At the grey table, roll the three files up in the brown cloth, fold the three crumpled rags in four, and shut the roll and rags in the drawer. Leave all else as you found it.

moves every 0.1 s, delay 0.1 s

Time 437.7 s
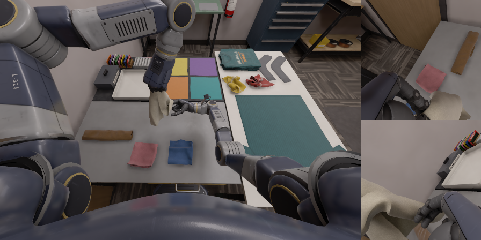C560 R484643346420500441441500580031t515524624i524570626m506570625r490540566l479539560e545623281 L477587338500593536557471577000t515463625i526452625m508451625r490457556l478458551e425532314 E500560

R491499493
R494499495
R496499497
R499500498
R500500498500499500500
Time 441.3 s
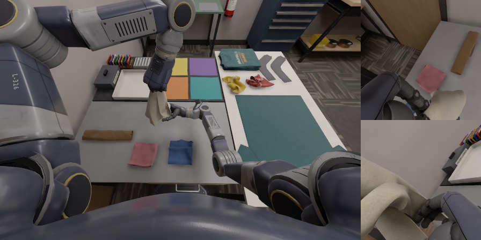C560 R473643338420500440440500580031t515524624i524570626m506570625r490540566l479539560e542627274 L477587338500593536557471577000t515463625i526452625m508451625r490457556l478458551e425532314 E500560

hold
hold
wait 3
Rt500504501i500494500m500495500
hold
Rt500505500i500494500m500495500
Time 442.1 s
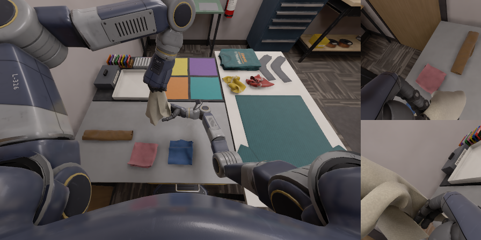C560 R473643338420500441441500580026t515526625i524567626m506567626r490540566l479539560e543627273 L477587338500593536557471577000t515463625i526452625m508451625r490457556l478458551e425532314 E500560

Rt500506500i500494500m500495500
Rt500505500i500494500m500495500
Rt500505500i500493500m500495500
Rt500506500i500493500m500495500
Rt500506500i500493500m500495500
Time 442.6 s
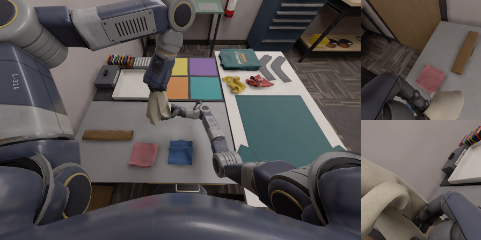C560 R473643338420500441441500580010t515534625i524557626m506560626r490540566l479539560e543627273 L477587338500593536557471577000t515463625i526452625m508451625r490457556l478458551e425532314 E500560

Rt500506500i500493499m500494500
Rt500506499i499493498m500494499
Rt500507500m500494500
Rm500495500
Rt500502499i499496499m500494500
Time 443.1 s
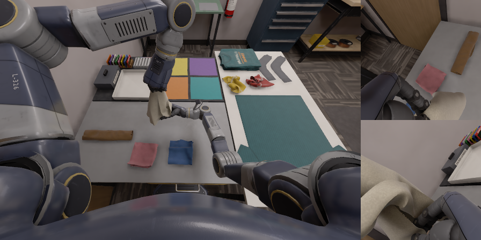C560 R473643338420500441441500580000t515539626i524551626m506552626r490540566l479539560e543627273 L477587338500593536557471577000t515463625i526452625m508451625r490457556l478458551e425532314 E500560

Rt501512496i498493498m500493497l500500499
Rt502523492i497489496m499489494r500500497l500500497
Rt503531489i496488495m498488493l501500497
Rr500500497
Rr500500497l501501498
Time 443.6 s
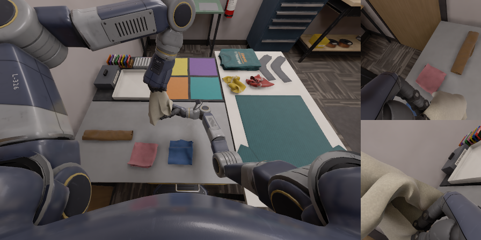C560 R473643338420500441441500580000t515540626i525548625m509551627r490540563l479539557e543627273 L477587338500593536557471577000t515463625i526452625m508451625r490457556l478458551e425532314 E500560

Rt502530489m496485492l501500498
Rr500500497l500500498
Rr500500497l500500498
Rl500500498
Rr500501498l500501498
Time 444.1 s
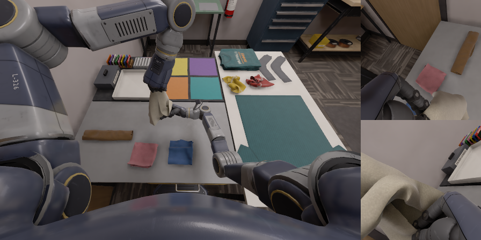C560 R473643338420500441441500580000t514541626i526548625m506551627r490540559l479540554e543627273 L477587338500593536557471577000t515463625i526452625m508451625r490457556l478458551e425532314 E500560

Rl500501498
Rr500501499
Rr499501499l500501499
hold
Rr500501499
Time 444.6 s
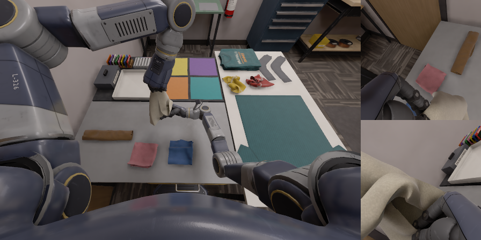C560 R473643338420500441441500580000t514541626i526548625m506551627r490541557l478541551e543627273 L477587338500593536557471577000t515463625i526452625m508451625r490457556l478458551e425532314 E500560

Rr500501499
Rr500502499
hold
hold
L500499499500499499500
L500499499500497498500
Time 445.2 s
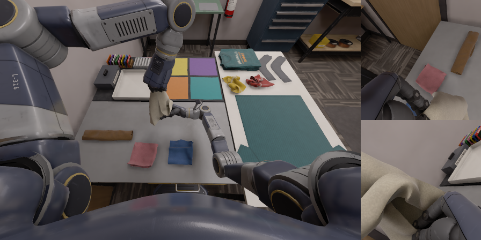C560 R473643338420500441441500580000t514541626i526548625m506551627r490543556l478541551e543627273 L477587338500593536557471577000t515463625i526452625m508451625r490457556l478458551e425532314 E500560

L500500499501494498500
L500501499501492497500
R501499499500501500500 L500501500500491496500
L500500500500489496500e495501499
R500499498500501500500 L500500500500489496500
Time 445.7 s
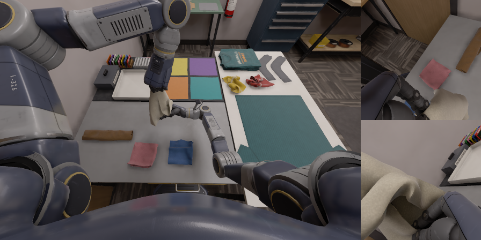C560 R473643338419500441441500581000t514541626i526548625m506551627r490543556l478541551e543627273 L477587338500593536545468583000t515463625i526452625m508451625r490457556l478458551e423534314 E500560

L500501500500489495500
R501499498500501500500 L500501500501488495500
R501499498 L500500500501488495500
R501499498500501500500 L500500500500489495500e492501497
L500501500500489496500
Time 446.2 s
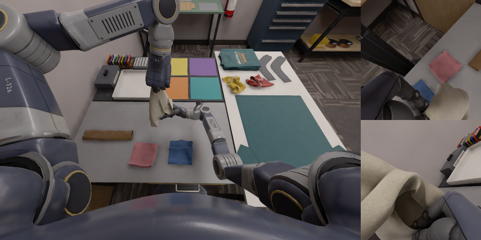C560 R474643337418500442442500582000t514541626i526548625m506551627r490543556l478541551e543628271 L477588339501593537522464591000t515463625i526452625m508451625r490457556l478458551e418535313 E500560

R501499498500501500500 L500501500500489496500
R501499498500502500500 L500501500500489495500
L500500499501489495500
R501499498 L500500499501488495500
R501499498501501500500 L500501500500488495500e491502496
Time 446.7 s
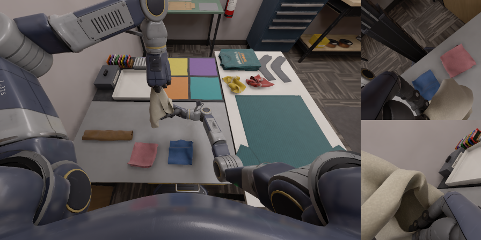C560 R474643337417500444444500583000t514541626i526548625m506551627r490543556l478541551e543628269 L477589340501593537499463593000t515463625i526452625m508451625r490457556l478458551e413537311 E500560

L500501500500489495500
R501499499500501500500 L500500500500489496500
R502498499500502500500 L500500500500489496500
R503498499500502500500 L500500500500489495500
R503498499500502499500 L500500500501488495500
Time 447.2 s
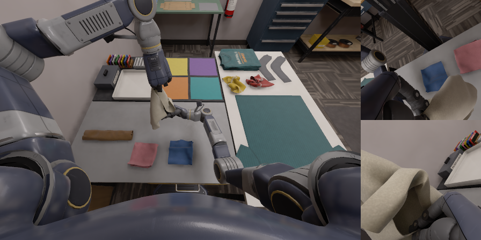C560 R474642337416501446446500584000t514541626i526548625m506551627r490543556l478541551e544629268 L476589340500593537476464590000t515463625i526452625m508451625r490457556l478458551e408538309 E500560

R504498499501503499500 L499500500500489495500e492500495
R504498499501503499500 L499499500500489495500
R504497500 L500499501500488496500
R505497500501502499500 L500500501500489496500
R505497500501503499500 L499499501500489495500
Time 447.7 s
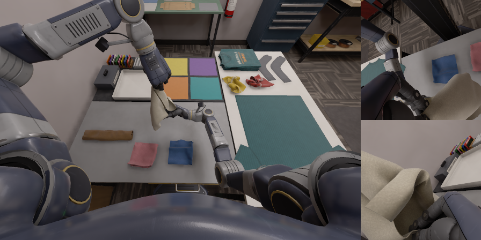C560 R476642337413503450450500587000t514541626i526548625m506551627r490543556l478541551e544630265 L476589342500593537453467582000t515463625i526452625m508451625r490457556l478458551e403539306 E500560

R504498499500503499500 L499499500500489495500
R504498499500503499500 L500499500500489495500
R504498499501503499500 L500499500501489495500
R504497499501503499500 L499500501501488496500e491500492
R504497499501502499500 L499500501500488496500
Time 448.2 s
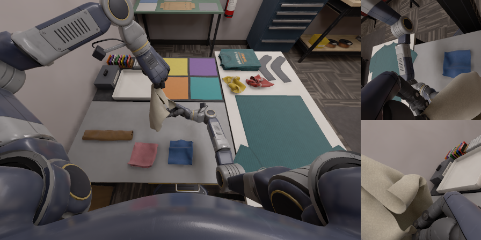C560 R478641338411505455455500589000t514541626i526548625m506550627r490543556l478541551e545631261 L476589343501593538434472570000t515463625i526452625m508451626r490457556l478458551e397542303 E500560

R504498499501502499500 L500499501500489495500
R504498500501503499500 L500499500500489495500
R504498500500503499500 L499499500500489495500
R504497499500503499500 L499499501500489495500e492500492
R505497499501503499500 L500499501500489495500
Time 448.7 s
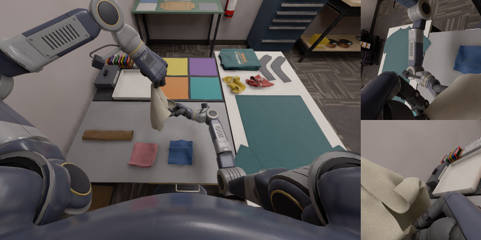C560 R480640338409508460460500592000t514541626i526548625m505550627r490543556l478541551e546631258 L475589344501593538418479553000t515463625i526452625m508451626r490457556l478458551e392543298 E500560

R506496500502502498500 L500500501500488496500
R507495502502502497500 L499500501500488496500
R508494503502503496500 L499499502500489496500e493507494
R508493503502503495500 L499499502500489495500e494514496
R509492504502502495500 L499499503500488495500
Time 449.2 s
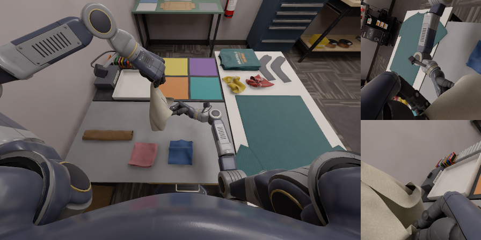C560 R483638340407513465465499594000t514541626i526548625m505550627r490543556l478541551e547632256 L474589345500593537407487533000t515463625i526452625m508451626r490457556l478458551e388544294 E500560

R509491504503502495500 L498500503500489496500
R509491504503502495500 L498500503500489496500
R509492504503502494500 L499499503500488496500
R509491504503502494500 L499499502500488496500
R509491504503502495500 L499499503500489495500
